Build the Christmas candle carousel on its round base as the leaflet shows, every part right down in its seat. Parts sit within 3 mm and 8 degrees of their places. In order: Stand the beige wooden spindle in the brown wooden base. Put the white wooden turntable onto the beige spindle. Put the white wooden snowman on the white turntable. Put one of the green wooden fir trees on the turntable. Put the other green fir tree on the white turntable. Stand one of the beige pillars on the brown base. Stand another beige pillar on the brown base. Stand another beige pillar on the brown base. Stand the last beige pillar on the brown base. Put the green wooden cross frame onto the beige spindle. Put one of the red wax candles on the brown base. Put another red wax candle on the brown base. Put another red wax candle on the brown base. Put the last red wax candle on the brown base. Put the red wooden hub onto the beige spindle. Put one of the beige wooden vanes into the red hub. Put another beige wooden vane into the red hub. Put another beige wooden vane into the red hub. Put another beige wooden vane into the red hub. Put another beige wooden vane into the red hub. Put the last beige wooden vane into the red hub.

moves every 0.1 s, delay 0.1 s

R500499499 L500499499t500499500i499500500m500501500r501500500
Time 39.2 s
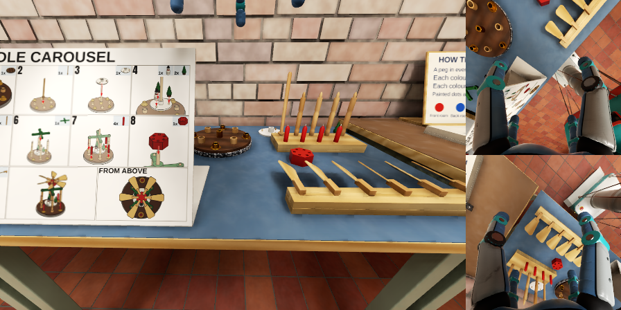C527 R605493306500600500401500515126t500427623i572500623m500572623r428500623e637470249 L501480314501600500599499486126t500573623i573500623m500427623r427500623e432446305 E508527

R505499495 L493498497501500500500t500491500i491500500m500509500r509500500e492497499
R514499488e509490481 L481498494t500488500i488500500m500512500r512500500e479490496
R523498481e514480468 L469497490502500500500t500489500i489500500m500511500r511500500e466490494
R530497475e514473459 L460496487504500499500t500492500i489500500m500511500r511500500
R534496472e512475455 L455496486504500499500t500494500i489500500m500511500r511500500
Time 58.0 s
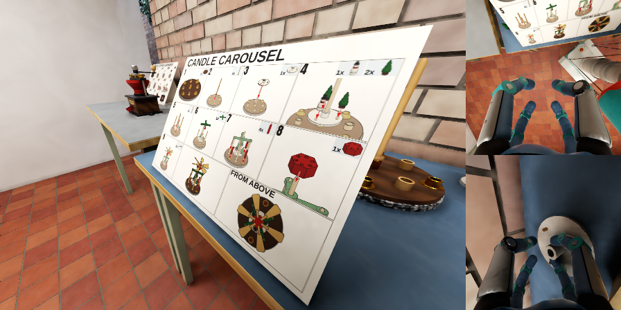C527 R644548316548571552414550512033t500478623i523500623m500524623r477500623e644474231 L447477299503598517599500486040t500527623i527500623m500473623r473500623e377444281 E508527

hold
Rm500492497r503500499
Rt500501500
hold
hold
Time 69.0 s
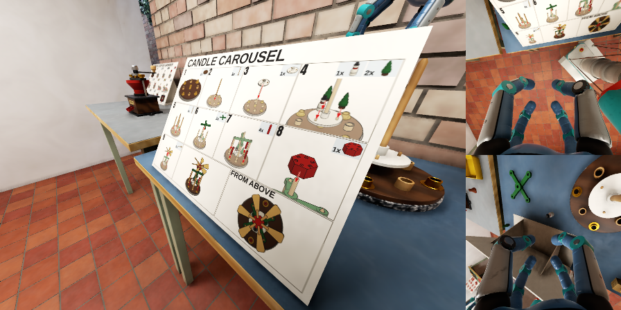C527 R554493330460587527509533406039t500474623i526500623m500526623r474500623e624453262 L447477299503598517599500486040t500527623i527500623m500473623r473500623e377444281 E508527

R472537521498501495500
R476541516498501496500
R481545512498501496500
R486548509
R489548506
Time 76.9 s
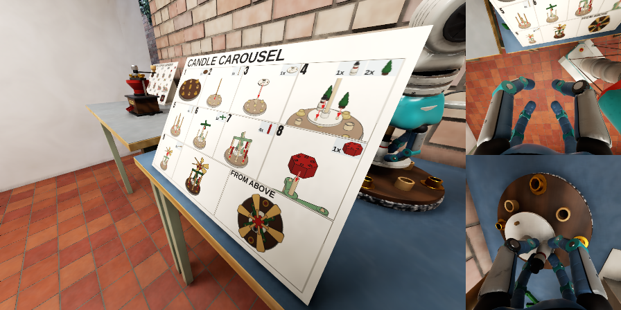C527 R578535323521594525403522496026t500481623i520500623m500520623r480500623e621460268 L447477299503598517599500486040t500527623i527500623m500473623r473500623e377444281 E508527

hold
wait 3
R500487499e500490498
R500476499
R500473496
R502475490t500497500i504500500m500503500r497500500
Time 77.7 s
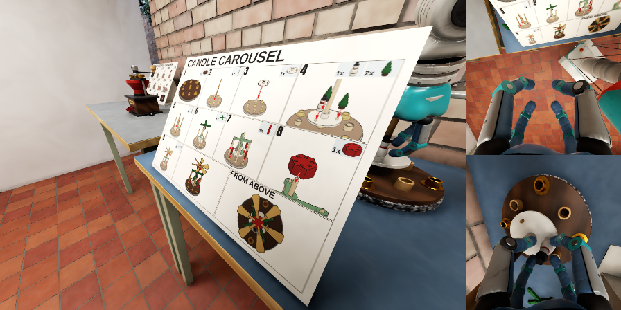C527 R578530323521594525403522497033t500477623i523500623m500523623r477500623e621457267 L447477299503598517599500486040t500527623i527500623m500473623r473500623e377445281 E508527

R507471480
R511466472i503500500r497500500
R516465467
R520466466
R524468467
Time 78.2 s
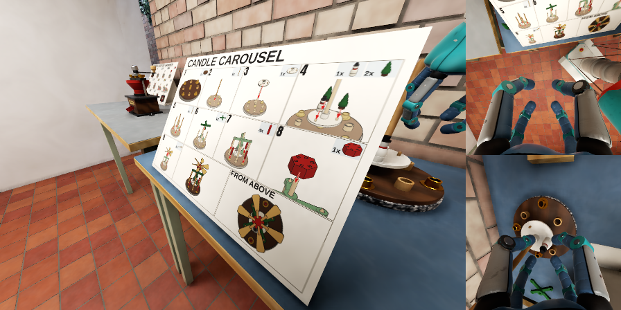C527 R583514311521594526403522496039t500474623i526500623m500526623r474500623e628448255 L447477299503598517599500486040t500527623i527500623m500473623r473500623e377445281 E508527

R529471468
R534474470
R538478473
R542482477500500502500
R546487480500501504500
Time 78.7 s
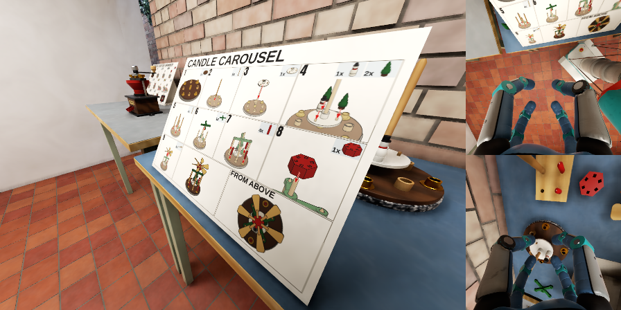C527 R600499295521594526403522496039t500474623i526500623m500526623r474500623e639444229 L447477299503598517599500486040t500527623i527500623m500473623r473500623e377445281 E508527

R548491483500502506500
R549494485500502507500
R550498487500502508500
R551501488501502508500
R551504489501502508500
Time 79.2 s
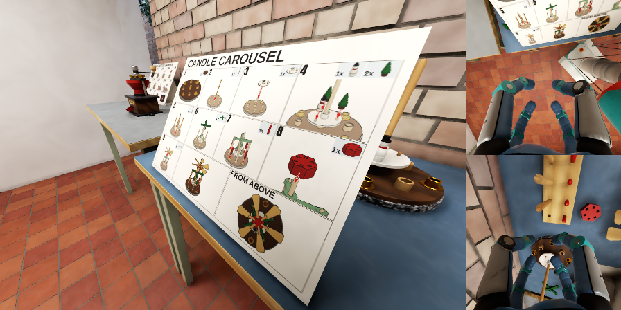C527 R626495286510596526401510499039t500474623i526500623m500526623r474500623e642447203 L447477299503598517599500486040t500527623i527500623m500473623r473500623e377445281 E508527

R550506489500502509500e499507484
R549509490501502509500
R549512490501502508500
R548516487500502508500
R546518486501502508500
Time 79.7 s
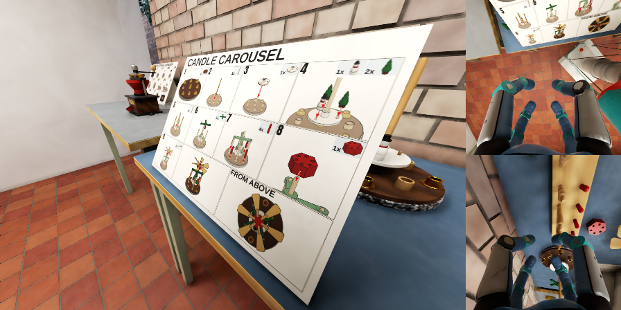C527 R653500280494596527400493503039t500474623i526500623m500526623r474500623e641449195 L447477299503598517599500486040t500527623i527500623m500473623r473500623e377444281 E508527

R543521485501501508500
R541525484501501507500
R538529483500502507500
R534533482500502506500
R528537483501501504500
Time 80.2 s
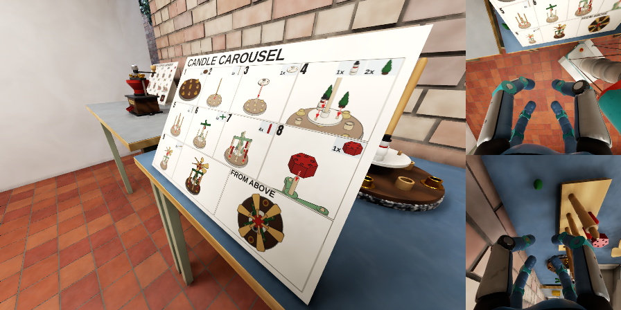C527 R677513272480594529403477506039t500474623i526500623m500526623r474500623e643451201 L447477299503598517599500486040t500527623i527500623m500473623r473500623e377444281 E508527

R523540484
R515538488500500500500
R507532493
R503519497
hold
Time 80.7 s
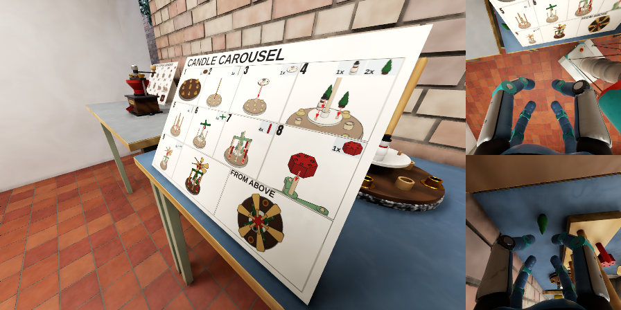C527 R687534265477593529404474507039t500474623i526500623m500526623r474500623e645457211 L447477299503598517599500486040t500527623i527500623m500473623r473500623e377444281 E508527

R499499500
R499499500
hold
hold
hold
R500507500500500501500e500502508
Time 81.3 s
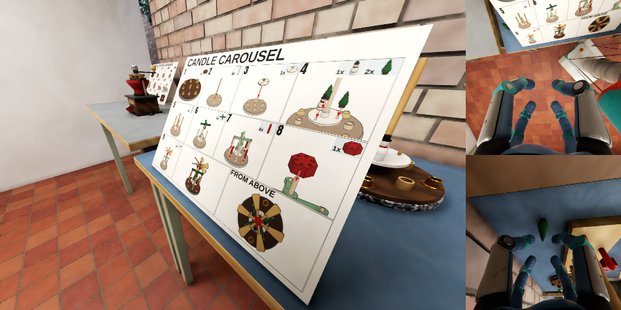C527 R688536265477593529404474507039t500474623i526500623m500526623r474500623e645457212 L447477299503598517599500486040t500527623i527500623m500473623r473500623e377444281 E508527

R500516500
R501522501
R500525499t500503500i497500500m500497500r503500500
R499522499t500504499i495500499m500495499r505500499
R500518499t500502500i497500500m500498500r503500500
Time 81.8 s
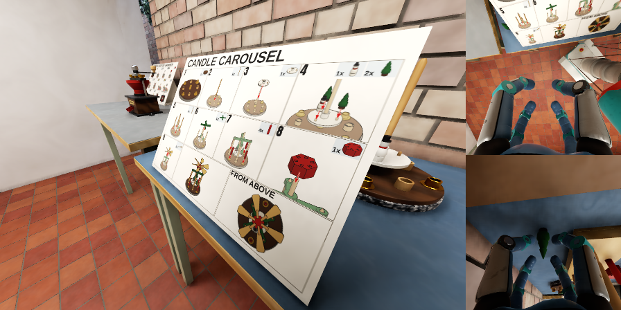C527 R688546265476593529404473507038t500474623i526500623m500526623r474500623e646462217 L447477299503598517599500486040t500527623i527500623m500473623r473500623e377445281 E508527

R500510500t500503499i495500498m500494498r506500498
R500503500t500499500i501500500m500501500r499500500
Rt500500501i501500501
Rt500502501i499500501m500498501r502500501
Rt500504501i497500501
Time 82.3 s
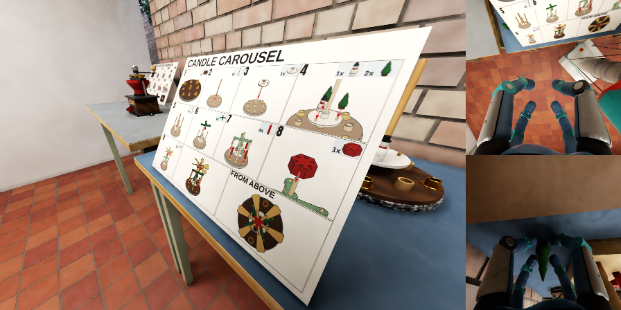C527 R688551265476593529404473507032t500477623i523500623m500523623r477500623e646465219 L447477299503598517599500486040t500527623i527500623m500473623r473500623e377445281 E508527

Rt500505500i495500500
Rt500506500i495500500m500495500r505500500
Rt500506500i495500500m500495500r505500500
Rt500506500i495500500m500495500r505500500
Rt500502499i498500499m500498499r502500499
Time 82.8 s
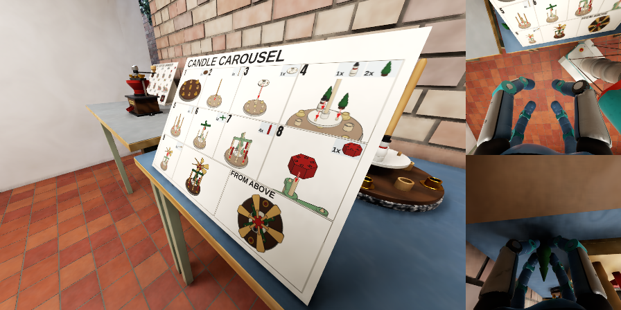C527 R688551265476593529404473507021t500484624i518500624m500518624r482500624e646465219 L447477299503598517599500486040t500527623i527500623m500473623r473500623e377445281 E508527

Rt500506497i492500496m500491496r508500496
Rt500510494i486500492m500485492r514500492
Rt500513493i483500491m500482491r517500491
Rm500483491r516500492
Rt500511494
